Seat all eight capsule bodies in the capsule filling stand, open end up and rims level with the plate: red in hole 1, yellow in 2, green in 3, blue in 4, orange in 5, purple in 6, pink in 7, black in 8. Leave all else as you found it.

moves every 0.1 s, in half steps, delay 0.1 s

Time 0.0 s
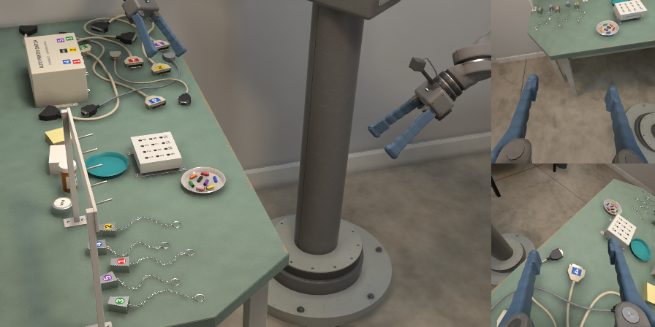C534 R461744733552562441454463420124e443701854 L584737622427564476489524597124e691665687

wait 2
L494504497501500501500
L486512494503500503500
L473520490506502506500
L458530488508502506500
L442538486510504507500
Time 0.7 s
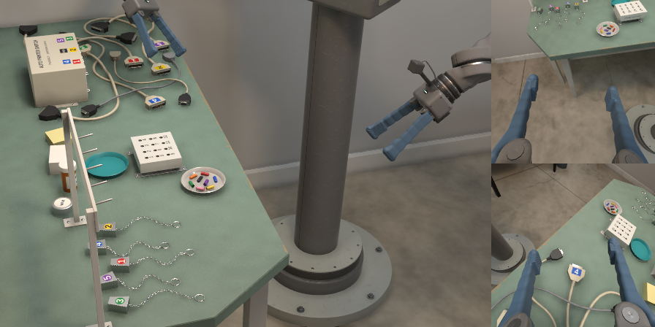C534 R461744733552562441454463420124e443701854 L582739621426563478489522597124e689669685

L424546484513504507500
L406550485514506509500e442586442
L387554489517510509500e425590436
L370556495517512509500e408588430
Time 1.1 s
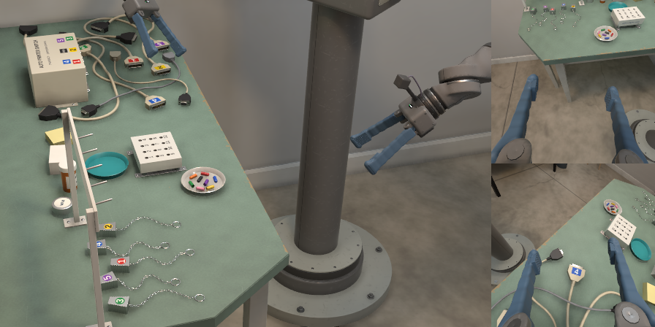C534 R461744733552562441454463420124e443701854 L568747618422561485492514599124e682682676

L353556503515516507500e391584427
L338554514515518505500e375578428
L327548525514520503500e363570432
L320540535513522502500e351558438
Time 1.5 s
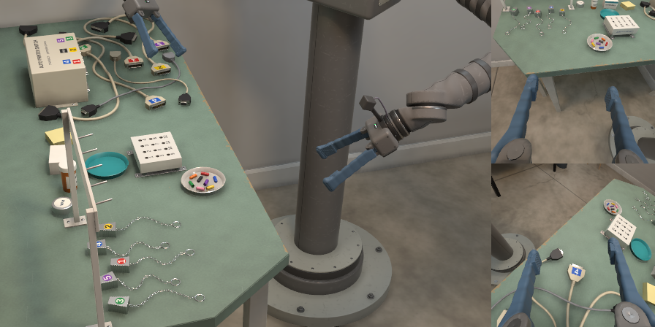C534 R461744733552562441454463420124e443701854 L547755619419559497500505600124e663695665

L318530542510522499500e344546445
L321522550507524496500e341532453
L328514555503524494500e342518463
L339506558500524494500e348508472
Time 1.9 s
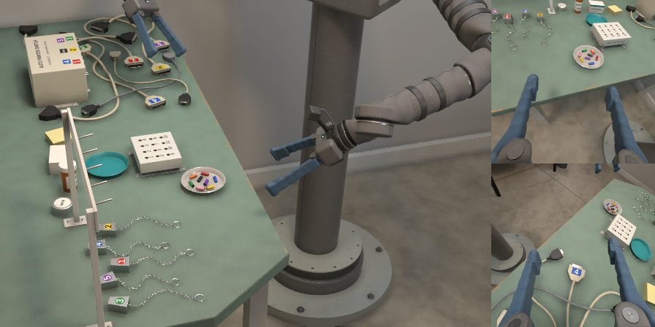C534 R461744733552563441454463420124e443701854 L519760625420559511513499599124e639702657

L355500557499522493500e359498480
L372494554496520493500e373492489
L390492550496518493500e390488495
L411492544494514494500e410488498
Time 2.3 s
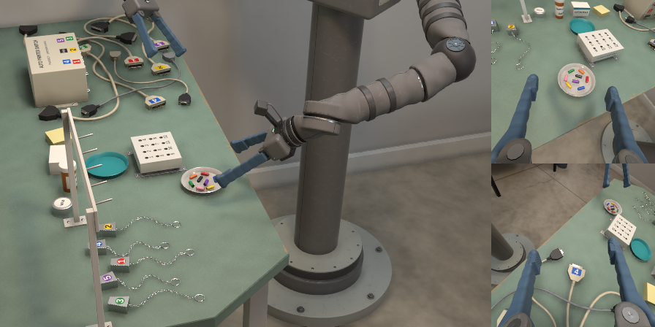C534 R461744733552563441454463420124e443701854 L494760634425562521526499597124e618701654

L433494534496510496500e431488500
L454496525497506497500
L474496514499504499500
hold
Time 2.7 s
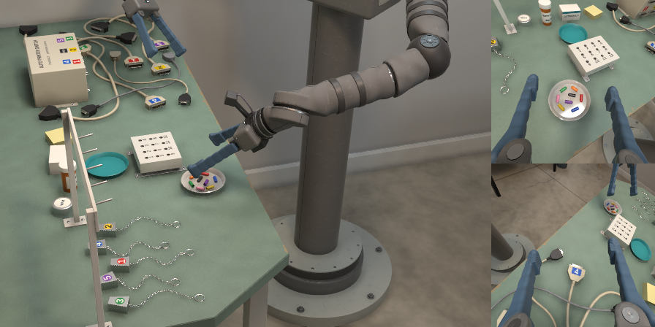C534 R461744733552562441454463420124e443701854 L486759639427564523530500595124e609700654

hold
hold
L501500501479514501460
L501502504456528501460
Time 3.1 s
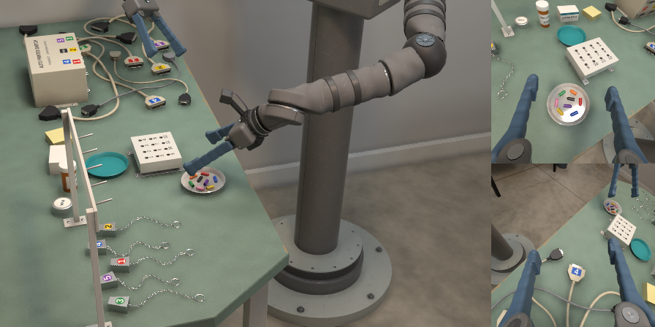C534 R461744733552562441454463420124e443701854 L485759639428565523534504594124e608700654

L503504506428548500460
L504504507410564498500
L506506506398578495460
L507506504394586491460
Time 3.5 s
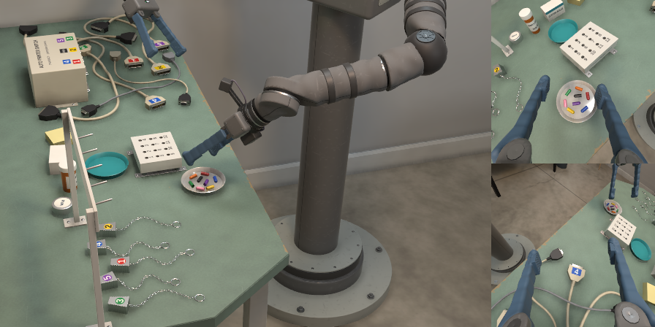C534 R461744733552562441454463420124e443701854 L485760640434573515558538572084e608696653

L507508502394592485460
L510508499396594481460e473464495
L510508496399596475460e469462497
L511508495402600473460e466464499
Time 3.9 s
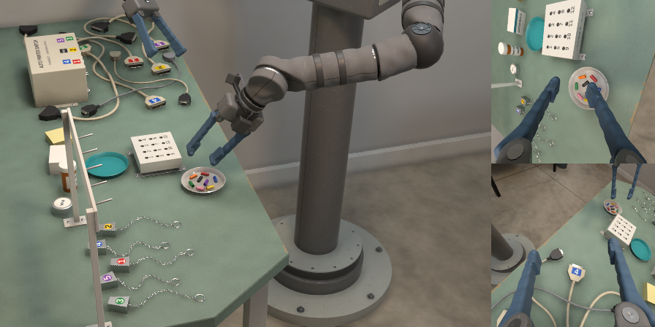C534 R461744733552562441454463420124e443701854 L487761640446584498584554497029e604692653

L511506492407602467465
L512506489412604463500
L512504489416604456500
L512502486417606452511
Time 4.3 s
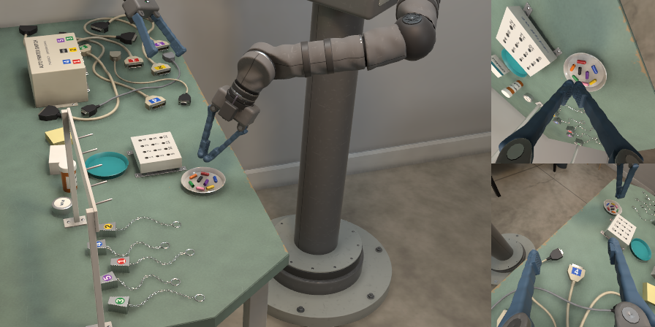C534 R461744733552562441454463420124e443701854 L489762639457589485575526439000e598687653

L512500486423606446500
L512498483428608442500e443464513
L509498483430608436500e439462517
L506496483435608432500
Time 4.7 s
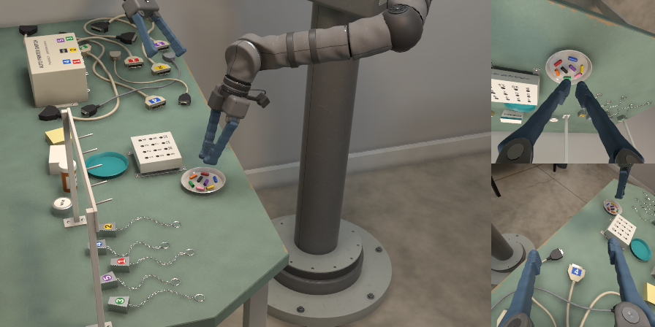C534 R461744733552562441454463420124e443701854 L490762637470590469528477407011e590682655

L505498485439606428500
L503500486445604423500
L499502487448604417500
L497504489452602413500
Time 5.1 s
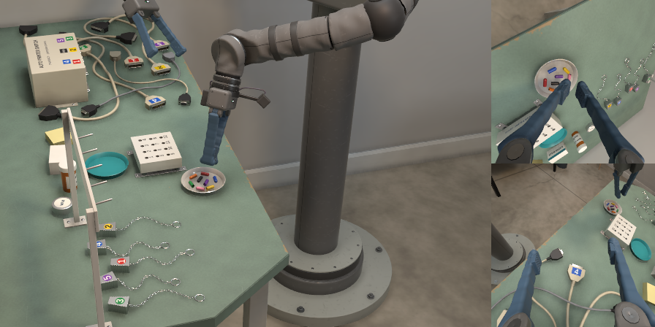C534 R461744733552562441454463420124e443701854 L491762634486587452452452426011e580678658

L495506491456600409500
L494510494461598404500
L493522496466592405500
L492534497471582409500
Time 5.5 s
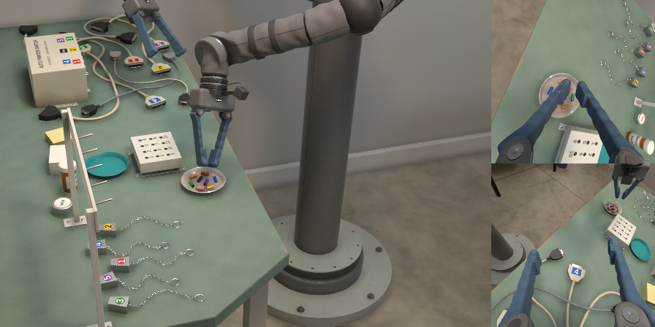C534 R461744733552562441454463420124e443701854 L490764633500579439406479473011e568679665

L494546497480558433500e443532544
L497550500
L500536500
L500522500
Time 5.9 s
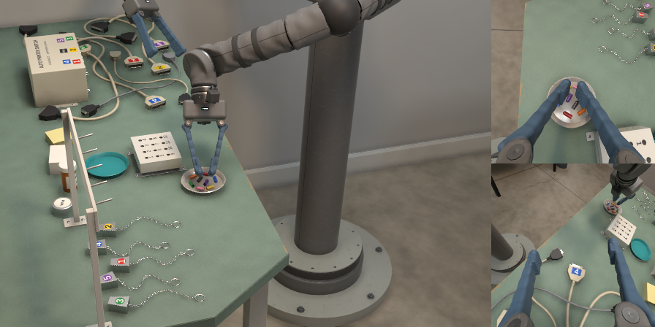C534 R461744733552562441454463420124e443701854 L490771633505574433400500492011e560684671

hold
hold
hold
hold
L501504501494502500500
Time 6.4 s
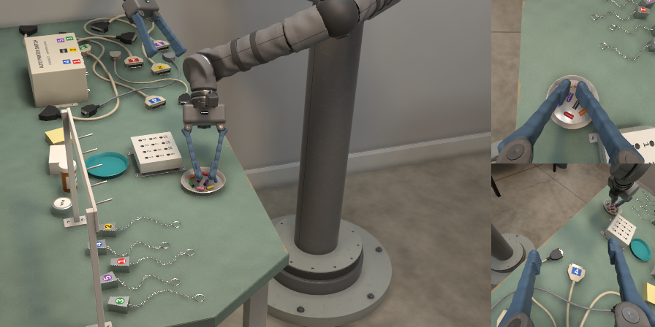C534 R461744733552562441454463420124e443701854 L489772633505574433400500493011e560685671

L501508501489502500500
L501514501
L500514500
L500514500497502500500
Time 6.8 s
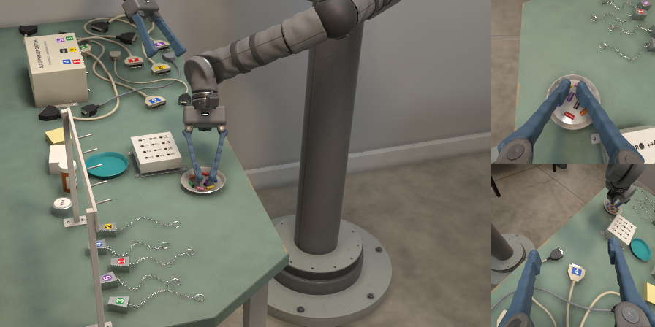C534 R461744733552562441454463420124e443701854 L490773633504571430400500494011e559686672

L500512500
L501508501500508500500
L501506501500514500500
L504504501500518500500
